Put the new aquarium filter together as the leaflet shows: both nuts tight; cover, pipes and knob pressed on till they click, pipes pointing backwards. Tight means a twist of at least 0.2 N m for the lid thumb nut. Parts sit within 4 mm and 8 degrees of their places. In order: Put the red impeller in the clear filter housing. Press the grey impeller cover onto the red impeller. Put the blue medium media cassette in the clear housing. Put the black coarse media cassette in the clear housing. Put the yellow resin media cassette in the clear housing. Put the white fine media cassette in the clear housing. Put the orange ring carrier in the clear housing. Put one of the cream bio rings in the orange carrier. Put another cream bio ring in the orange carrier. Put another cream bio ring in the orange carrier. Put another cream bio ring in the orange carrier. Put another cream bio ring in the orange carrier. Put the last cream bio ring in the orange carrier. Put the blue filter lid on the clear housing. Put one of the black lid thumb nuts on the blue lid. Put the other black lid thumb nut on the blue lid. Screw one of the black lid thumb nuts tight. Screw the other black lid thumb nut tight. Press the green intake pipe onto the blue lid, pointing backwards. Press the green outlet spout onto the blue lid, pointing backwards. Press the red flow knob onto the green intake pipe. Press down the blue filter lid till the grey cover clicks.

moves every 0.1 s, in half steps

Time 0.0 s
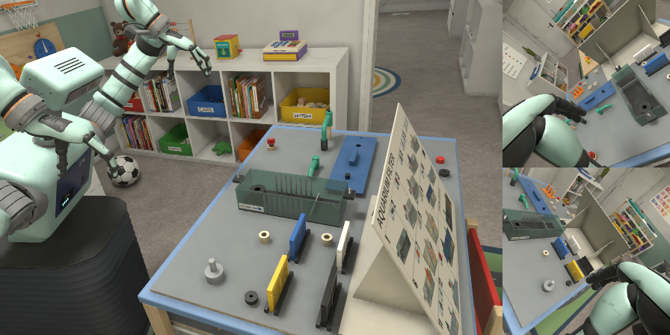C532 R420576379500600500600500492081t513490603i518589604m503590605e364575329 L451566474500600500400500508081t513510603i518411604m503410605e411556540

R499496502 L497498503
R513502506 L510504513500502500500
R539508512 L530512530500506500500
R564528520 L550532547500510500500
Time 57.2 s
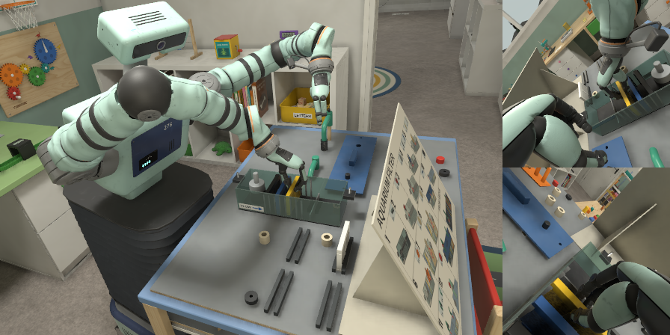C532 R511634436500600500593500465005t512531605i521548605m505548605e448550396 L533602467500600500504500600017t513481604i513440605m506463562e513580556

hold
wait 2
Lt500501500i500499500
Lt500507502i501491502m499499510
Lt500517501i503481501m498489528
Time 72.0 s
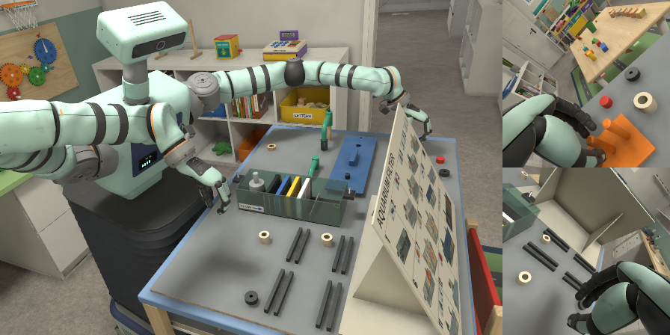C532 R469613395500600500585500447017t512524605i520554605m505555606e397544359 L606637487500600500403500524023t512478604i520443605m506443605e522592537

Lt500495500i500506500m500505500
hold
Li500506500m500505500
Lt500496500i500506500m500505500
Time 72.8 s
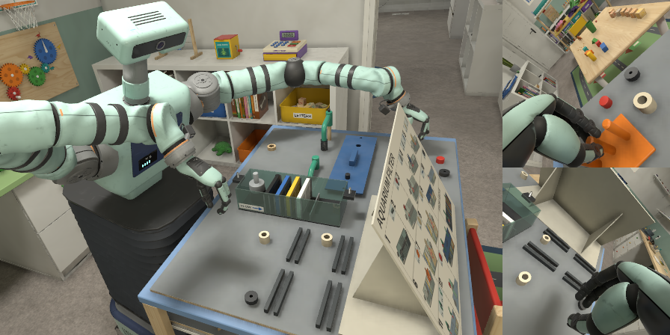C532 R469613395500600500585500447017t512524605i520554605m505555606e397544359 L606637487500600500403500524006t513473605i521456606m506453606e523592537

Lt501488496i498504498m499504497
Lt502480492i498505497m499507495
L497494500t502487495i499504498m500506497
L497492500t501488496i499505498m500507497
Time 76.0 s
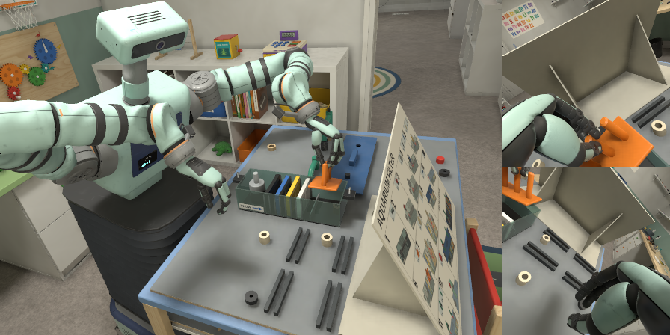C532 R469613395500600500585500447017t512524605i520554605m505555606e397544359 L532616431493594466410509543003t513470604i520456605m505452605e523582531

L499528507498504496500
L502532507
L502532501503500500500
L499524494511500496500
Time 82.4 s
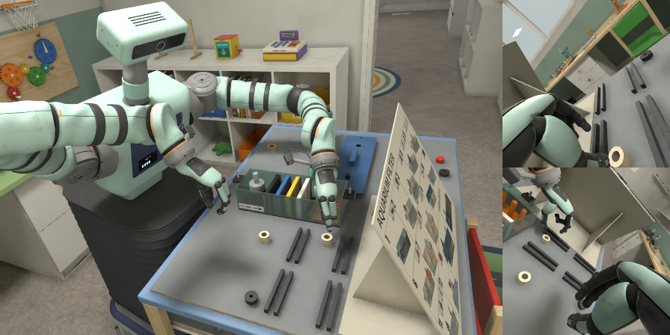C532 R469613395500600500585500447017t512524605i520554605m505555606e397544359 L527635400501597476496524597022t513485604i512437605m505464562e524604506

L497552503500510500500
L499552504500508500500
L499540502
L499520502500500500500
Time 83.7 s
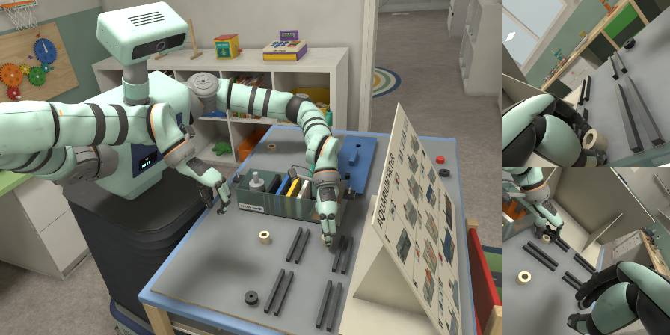C532 R469613395500600500585500447017t512524605i520554605m505555606e397544359 L527646400500597477501523597013t513479605i513443605m505464562e523611506

Lt500499500i500502500
Lt501495499i501505499m500500499
Lt501491497i502509497m500500497
Lt501489497i502510497
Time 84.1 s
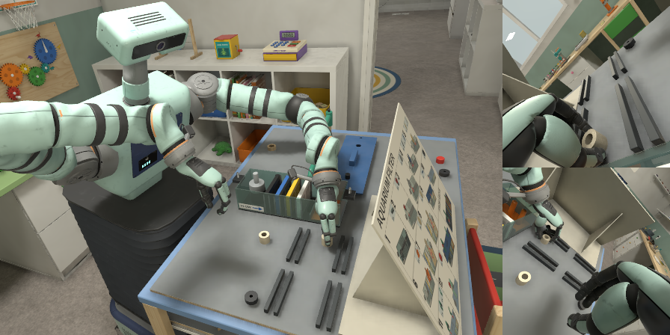C532 R469613395500600500585500447017t512524605i520554605m505555606e397544359 L527646400500597477501523597011t513477604i514445605m505464561e523611506

Lt500489497i501511497m500500497
L497494500m500500497
L499486502
L499462502500498500500m500500497e503476497
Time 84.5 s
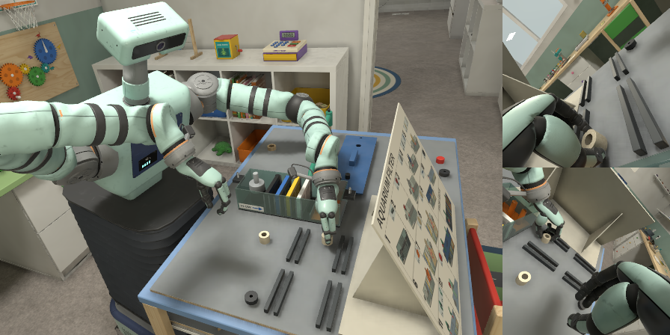C532 R469613395500600500585500447017t512524605i520554605m505555606e397544359 L527644400500597477501523597010t513477604i513445605m505463557e523610506

L499436504500494500500e507460501
L498410514500476500500
L500398528500458500500t501489497i501509497m500500498
L500416537500442500500
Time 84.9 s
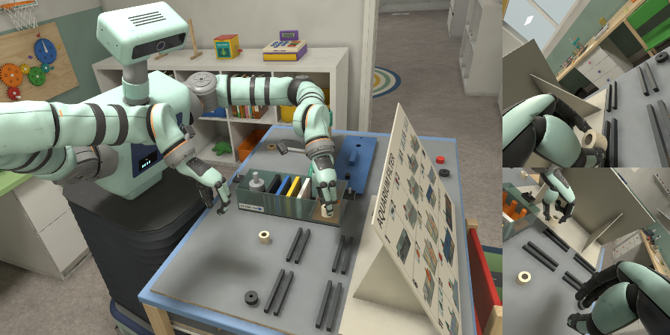C532 R469613395500600500585500447017t512524605i520554605m505555606e397544359 L527627403504597477483524596010t513477604i513445605m505463555e525598509

L501450543502430501500
L502476544502426501500m500499498
L504494542500426500500
L502504541500426500500
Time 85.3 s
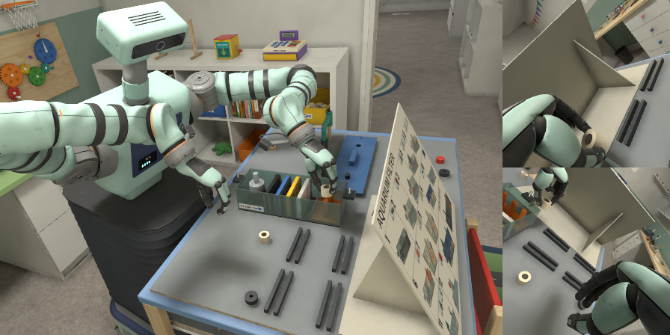C532 R469613395500600500585500447017t512524605i520554605m505555606e397544359 L529621413515597482435523573010t513477604i513445605m505463553e525590511

L501512540503428500500
L501522533503442500500
L499528523501462498500
L500520513503480500500
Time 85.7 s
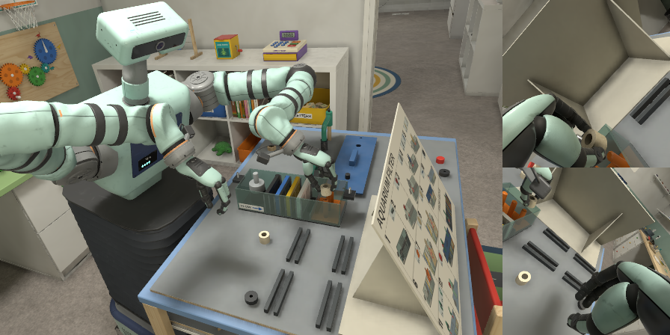C532 R469613395500600500585500447017t512524605i520554605m505555606e397544359 L529626420521597490410524538010t513477604i513445605m505462553e525588505

L499508504503494500500
hold
hold
L497504503506500505500
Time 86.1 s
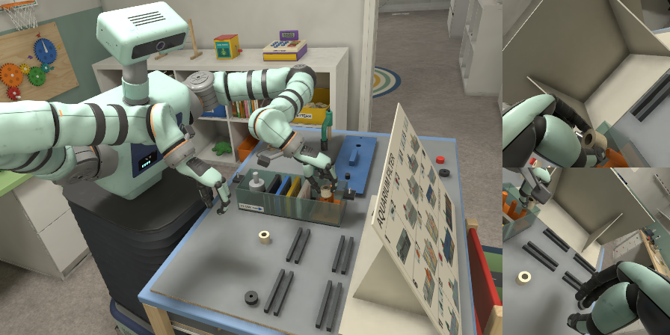C532 R469613395500600500585500447017t512524605i520554605m505555606e397544359 L529627421521597492410522537010t513477604i513445605m505462553e524588504

L499512502511500509500
L499516502508500509500
L499520502505500507500
L499528502
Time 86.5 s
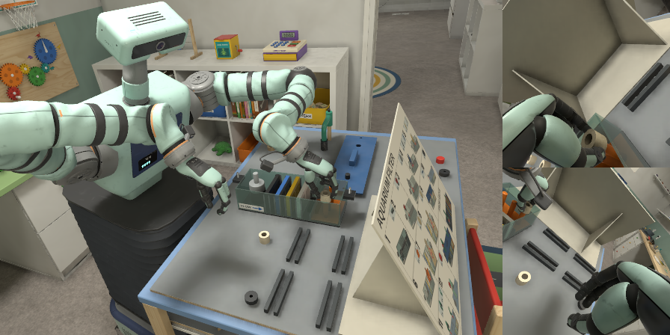C532 R469613395500600500585500447017t512524605i520554605m505555606e397544359 L529632421515599497409515538010t513477604i513445605m505462553e524589503

L496534502
L496536502
L499538502
L499522502
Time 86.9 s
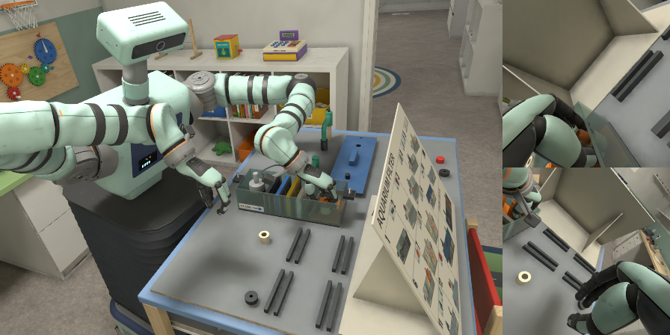C532 R469613395500600500585500447017t512524605i520554605m505555606e397544359 L529641421515599497409515538010t513477604i513445605m505462553e524594502

hold
hold
Lt500494499i501506499
L499494502t500498500i500502500
Lt500501500i500499500
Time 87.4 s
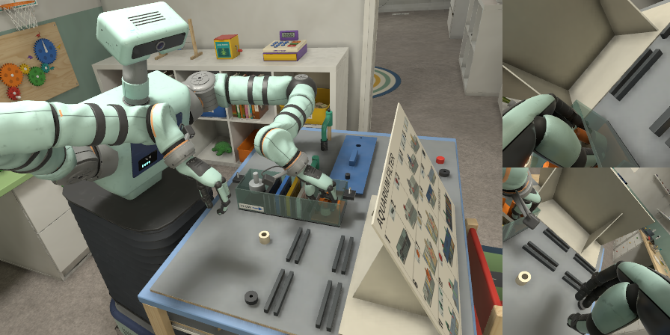C532 R469613395500600500585500447017t512524605i520554605m505555606e397544359 L529641421515599497409515538011t513477604i512444605m505462553e524595502

L499494502t500501500i500499500
L499494502t500502500i500498500
L499490502
L499470502
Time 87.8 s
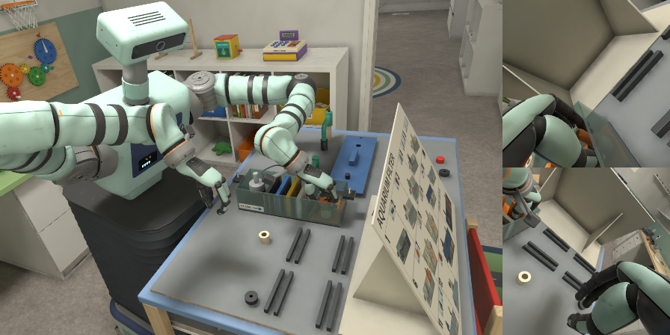C532 R469613395500600500585500447017t512524605i520554605m505555606e397544359 L529640421515599497409515538014t513479604i512442605m505462553e524594502

L500448503t500502500i500499500m500501504
L511432512i500498500m500502506
L529424522498498499500m500501507
L560442540t500501500m500500505
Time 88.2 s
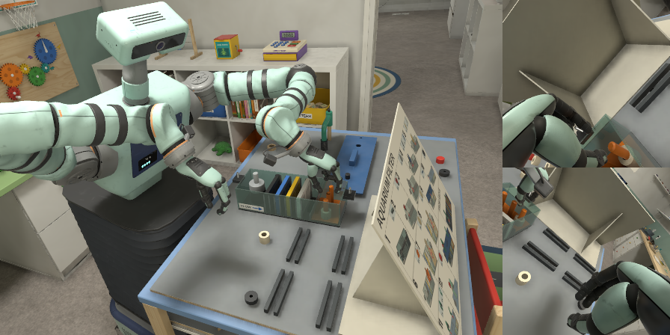C532 R469613395500600500585500447017t512524605i520554605m505555606e397544359 L533626423516599497409516538016t513481604i512440605m505464558e525587506

L587466557498498499500m500499503
L601480566498498496500m500500502
L603486568498498496500m500500502
L601492566497498497500
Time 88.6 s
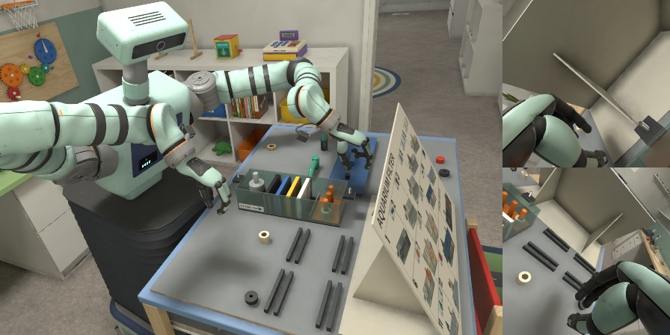C532 R469613395500600500585500447017t512524605i520554605m505555606e397544359 L554621436517598496408517536017t513481604i512440605m505464561e525587522

L600496565497496495500e494504555
L600498565497496495500
L601500566
L601504566497498497500
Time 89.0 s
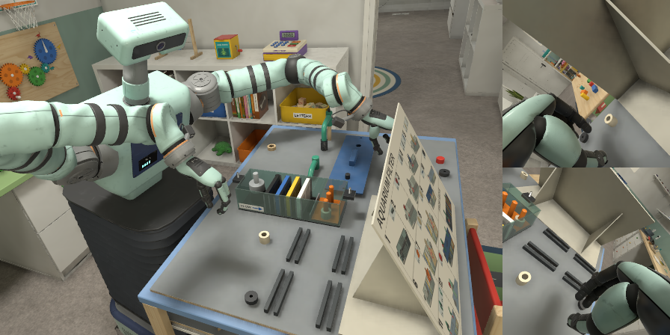C532 R469613395500600500585500447017t512524605i520554605m505555606e397544359 L577622451519598495408519534017t513481604i512440605m505464562e523588533

L600510565497498495500
L596524562497498495500
L586536556497498495500
L560544540498498496500
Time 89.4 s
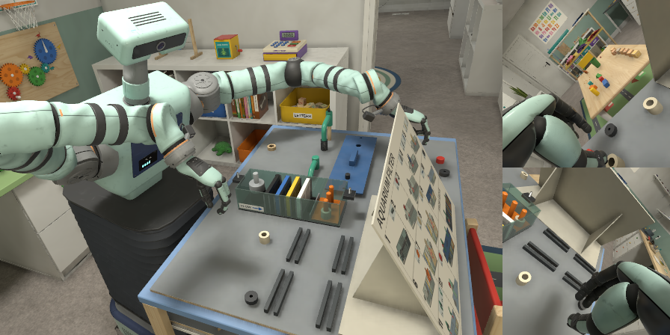C532 R469613395500600500585500447017t512524605i520554605m505555606e397544359 L599627465521597493408523533017t513481604i512440605m505464562e523592536

L532544521
L510526506
hold
L496498499
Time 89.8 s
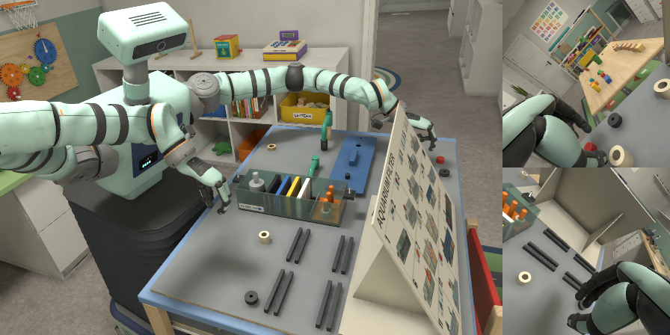C532 R469613395500600500585500447017t512524605i520554605m505555606e397544359 L604634468522597492408523532017t513481604i512440605m505464562e523595535

hold
hold
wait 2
L496496499
hold
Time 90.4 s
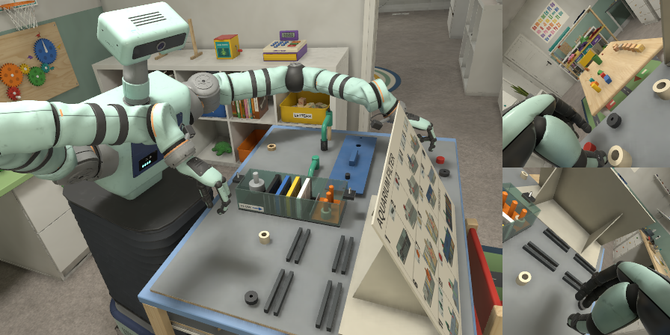C532 R469613395500600500585500447017t512524605i520554605m505555606e397544359 L603634467522597492408523532017t513481604i512440605m505464562e523595535

hold
L498524499t500503500i500497500e501508490
L500550500
L500550500t500503500
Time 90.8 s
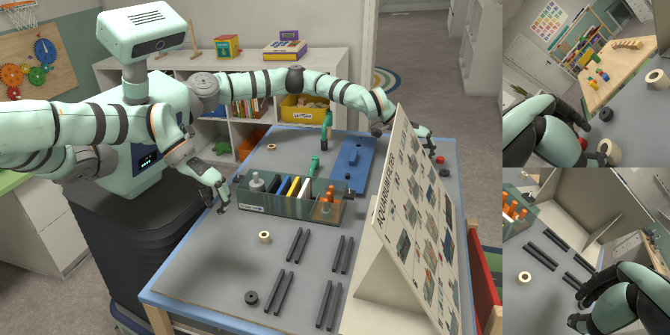C532 R469613395500600500584500447017t512524605i520554605m505555606e397543359 L604641467522597493408523532020t513483604i512437605m505464562e523597534

L497542500
L497520500
hold
hold
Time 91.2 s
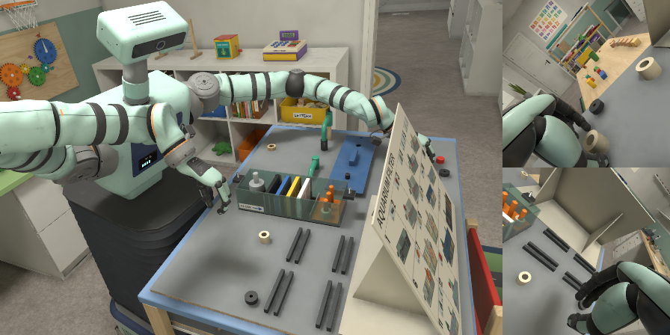C532 R469613395500600500585500447017t512524605i520554605m505555606e397544359 L604646467522597492408523532021t512484604i512437605m505464562e523600534

hold
hold
Lt500495500i500505500
hold
Lt500495500i500505500
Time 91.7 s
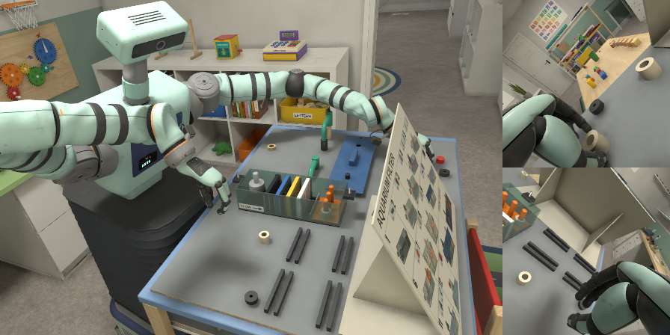C532 R469613395500600500585500447017t512524605i520554605m505555606e397544359 L604646467522597492408523532017t513481604i512440605m505464562e523600534

Lt500496500i500505500
Lt500496500i500505500
Lt500496500i500505500
Lt500499500i500502500
Lt500496499i501506498m500500499
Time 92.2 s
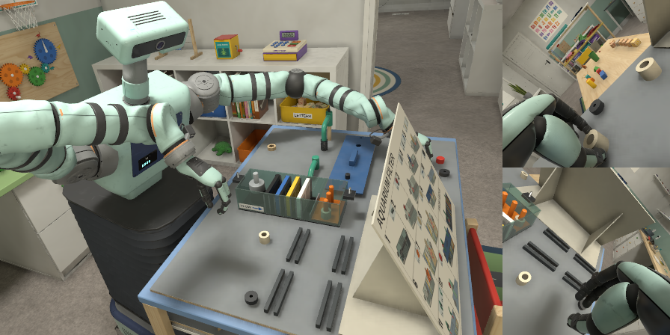C532 R469613395500600500585500447017t512524605i520554605m505555606e397544359 L604646467522597492408523532012t513478605i512444606m506464562e523600534

L497498500t501491498i502510497m500500497
Lt501490497i502511497
L497496500t501489497m500500497
L497492500i501510497m500500497
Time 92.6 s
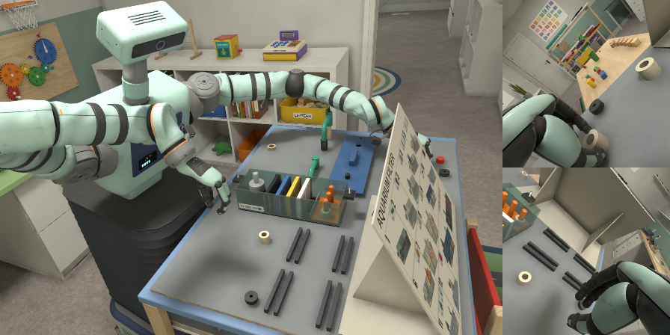C532 R469613395500600500585500447017t512524605i520554605m505555606e397544359 L604646467522597492408523532010t513477604i513445605m506464559e523600534

L496476499
L493452499m500500497
L478428492
L455408476
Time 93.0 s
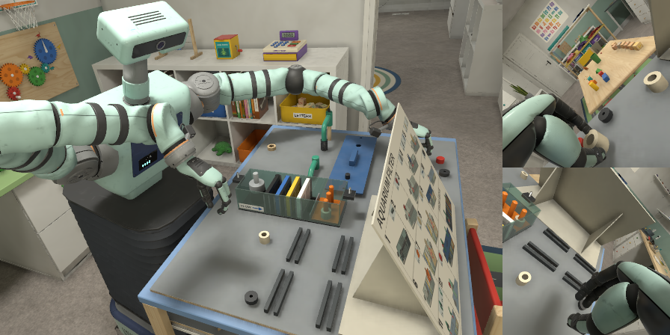C532 R469613395500600500585500447017t512524605i520554605m505555606e397544359 L602637466522597492408524532010t513477604i513446605m506464556e523596535

L431410464m500500498
L410430451499502502500e500466500
L398452444
L391470440502502501500m500499499
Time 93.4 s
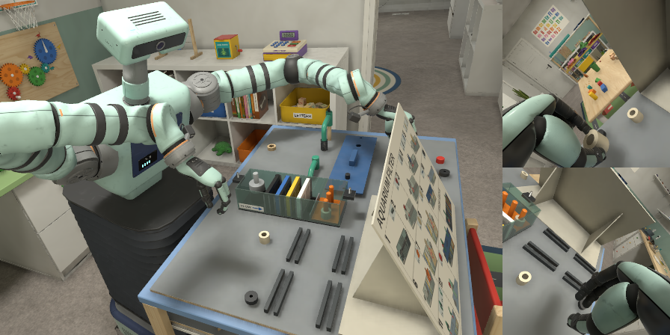C532 R469613395500600500584500447017t512524605i520554605m505555606e397544359 L584622456523597491409524532010t513477604i513446605m506464554e523589537

L389482439502502501500
L388490438500504503500
L388498438
L388500438500502500500
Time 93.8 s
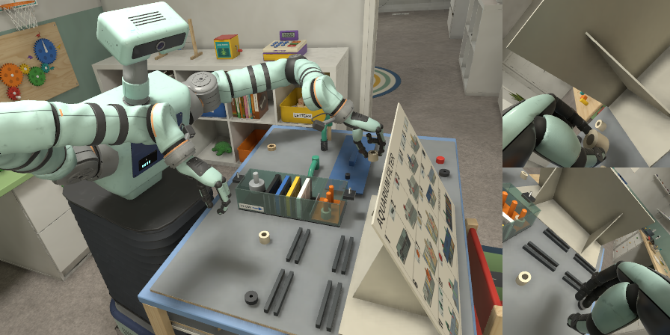C532 R469613395500600500585500447017t512524605i520554605m505555606e397544359 L560620443522597491409524534010t513477604i513446605m506463553e524588530

L388506438500502500500e508498434
L388512440e506498424
L406518450502502501500e502506429
L434528463e501514446
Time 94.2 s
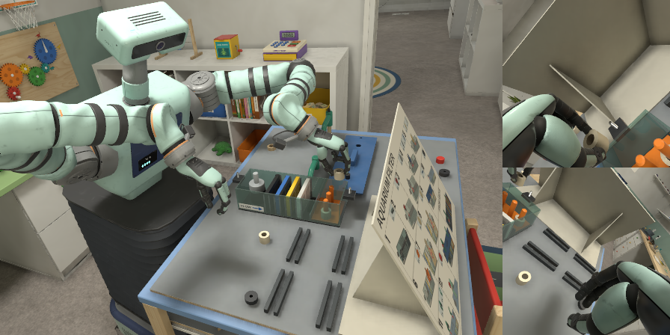C532 R469613395500600500584500447017t512524605i520554605m505555606e397544359 L537623430522597491410524535010t513477604i513446605m506463553e525588515

L461524481
L484510494499502502500
hold
hold
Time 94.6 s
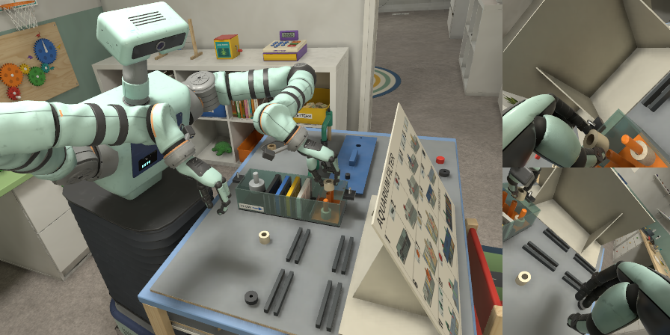C532 R469613395500600500585500447017t512524605i520554605m505555606e397544359 L532626427522597491410524536010t513477604i513446605m506463553e525589511

hold
hold
hold
L500498503
hold
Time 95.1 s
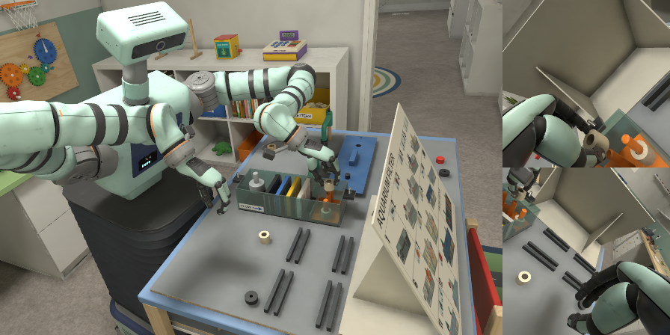C532 R469613395500600500585500447017t512524605i520554605m505555606e397544359 L533627427522597491410523536010t513477604i513446605m506463553e525589511

hold
hold
L497506503503500505500
L497514503505500509500
L497518503
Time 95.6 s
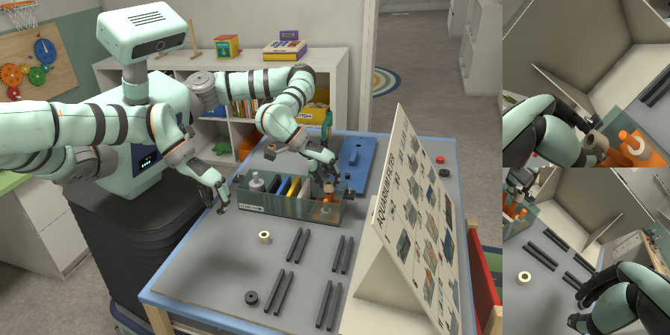C532 R469613395500600500585500447017t512524605i520554605m505555606e397544359 L532629427518598493409519537010t513477604i513446605m506463553e525590511

L499522502
L499530502
L499536502
L497538503
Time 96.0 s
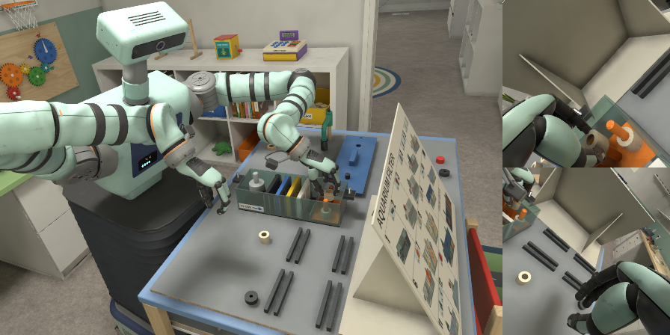C532 R469613395500600500585500447017t512524605i520554605m505555606e397544359 L533636428517598493409519537010t513477604i513446605m506463553e525594511

L497534503
L499518502
L499502502500500500500
hold
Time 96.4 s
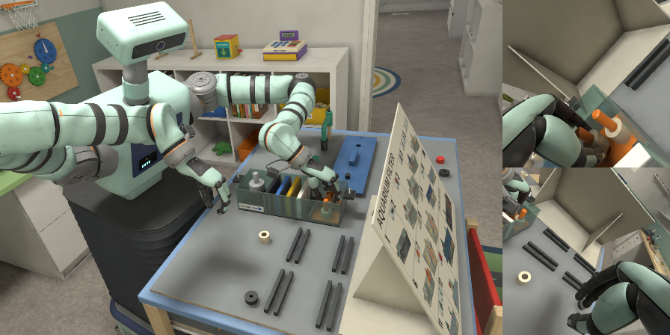C532 R469613395500600500585500447017t512524605i520554605m505555606e397544359 L533641428517598493409519537010t513477604i513446605m506463553e525597511

hold
Lt500492498i501507498
L499494502t500497499i500502499
Lt500501500i500499500
L497494500t500501500i500499500
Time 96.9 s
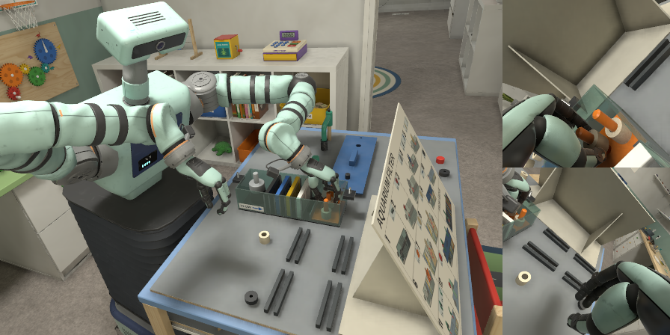C532 R469613395500600500585500447017t512524605i520554605m505555606e397544359 L533640428517598493409518537012t513478604i512445605m506463553e525597512

L497494500t500502500i500498500
L499490502t500502500i500498500
L499472502t500503500i500498500
L500452503t500502500i500498500m500501503
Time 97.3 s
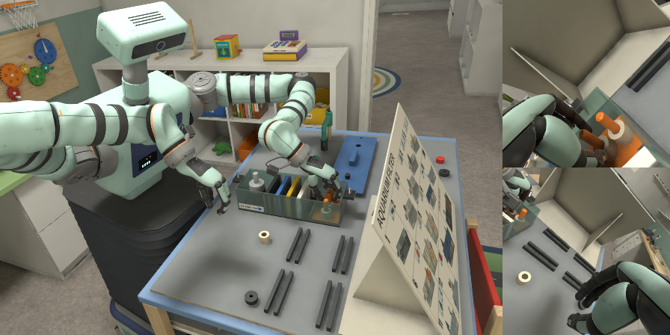C532 R469613395500600500585500447017t512524605i520554605m505555606e397544359 L533639428517598493409518537015t512480604i512443605m506463553e525595511

L511438509i500498500m500500505
L527438517m500500505
L557458537m500500505
L584484555m500500504
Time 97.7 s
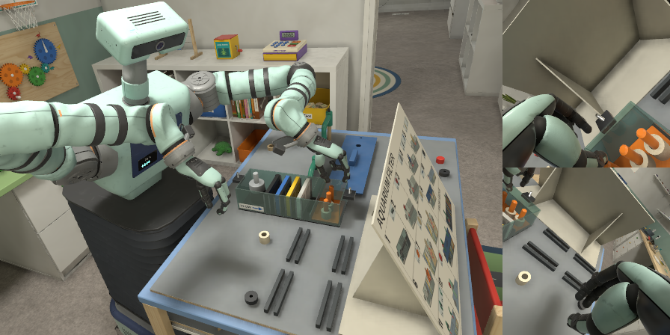C532 R469613395500600500585500447017t512524605i520554605m505555606e397544359 L540627432517598493409518537017t512481604i512440605m506463559e525590518

L599500559500500497500m500501503
L603504552498500496500m499500502e493506552
L605506536
L608506520498500496500
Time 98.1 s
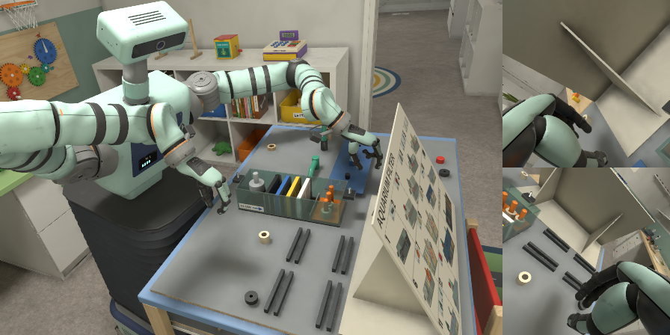C532 R469613395500600500584500447017t512524605i520554605m505555606e397544359 L563628443518598493409520537017t512481604i513440605m505464562e524591529

L610506503
L611506489498500496500
L609508476
L598512473498500496500
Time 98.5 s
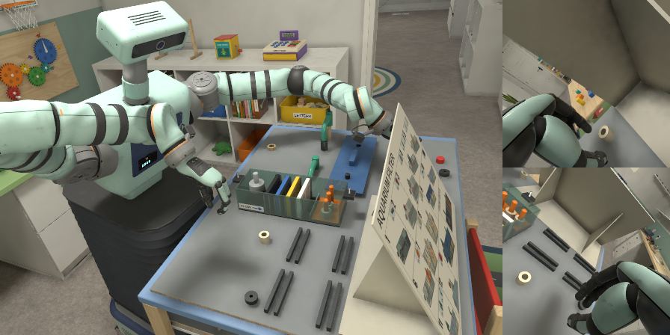C532 R469613395500600500584500447017t512524605i520554605m505555606e397544359 L588630441519598492409521537017t512481604i513440605m505463562e525595521

L573516478
L547520484
L522512492498498496500
hold
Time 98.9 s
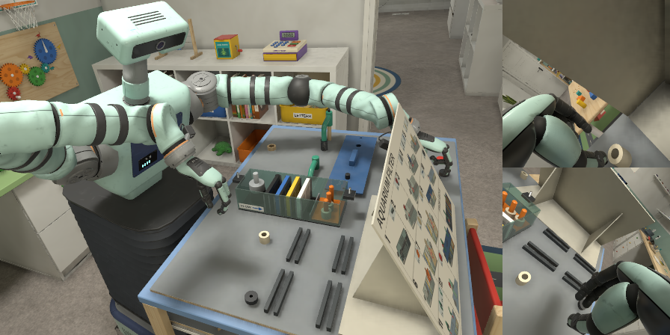C532 R469613395500600500585500447017t512524605i520554605m505555606e397544359 L600634438520598492410522537017t512481604i513440605m505463562e525598510

L496498499500500497500
hold
L496502499t500503500i500497500
L496524499
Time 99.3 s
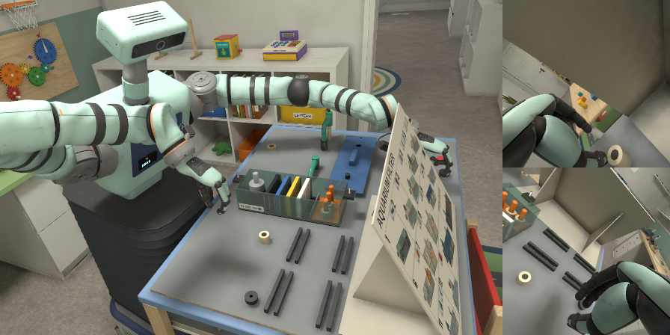C532 R469613395500600500585500447017t512524605i520554605m505555606e397544359 L601635438521597492410523537018t512482604i513440605m505463562e525598510

L497546497498500499500e498520490
L498550499
L497538500
L496520502
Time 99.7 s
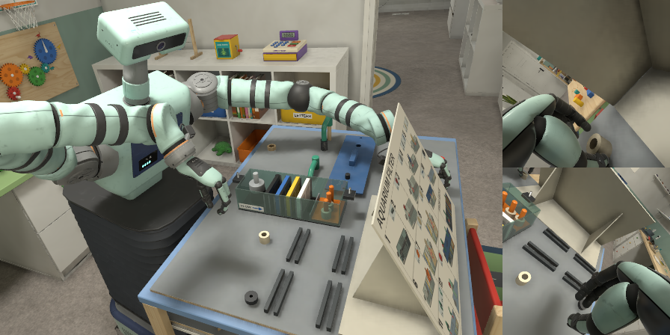C532 R469613395500600500585500447017t512524605i520554605m505555606e397544359 L601645437522597491410524537021t512484604i513437605m505463562e525602509

hold
L496496502
hold
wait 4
L496496502t501501500
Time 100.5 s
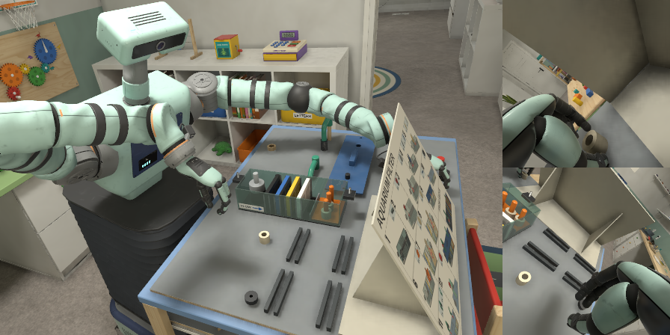C532 R469613395500600500585500447017t512524605i520554605m505555606e397544359 L601646437522597491410524536021t512484604i513437605m505463562e525603509

hold
hold
hold
Lt500496500i500504500
hold
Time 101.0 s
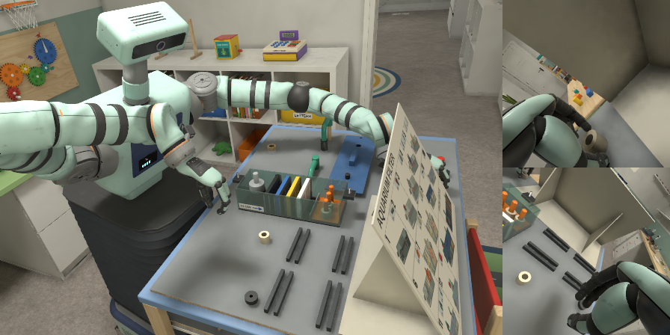C532 R469613395500600500585500447017t512524605i520554605m505555606e397544359 L600646437522597491410524536020t513483604i513439605m505463562e525603510

Lt500496500i500504500
Lt500496500i500504500
Li500504500
Lt500497500i500504500
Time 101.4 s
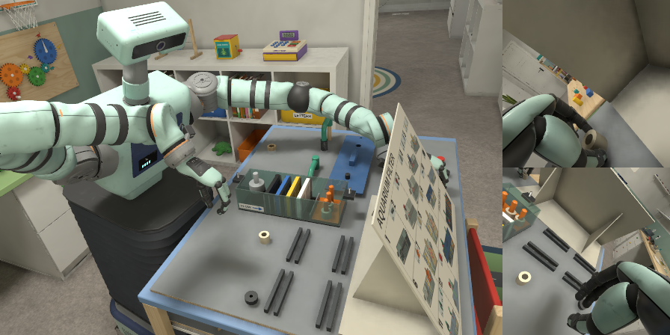C532 R469613395500600500585500447017t512524605i520554605m505555606e397544359 L600646437522597491410524536014t513479604i513442605m505463562e525603510

Lt500497500i500505500
Lt499500500i500501500
L497496500t500496499i501505499m500500499
Lt500493498i501507498m501500497
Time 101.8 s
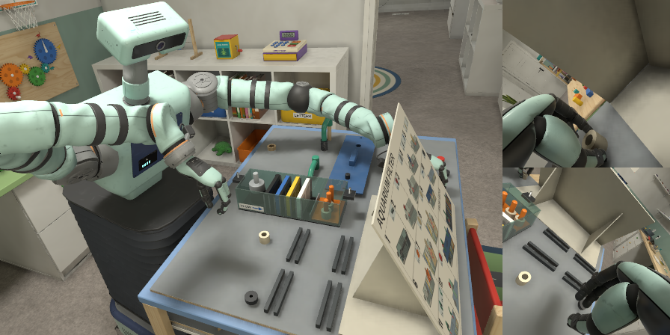C532 R469613395500600500585500447017t512524605i520554605m505555606e397544359 L600646437522597491410524536012t513479604i513444605m505463562e525603510

L497494500
L496492502t500492498i500508498m500500497
L496478502m500500497
L496456502
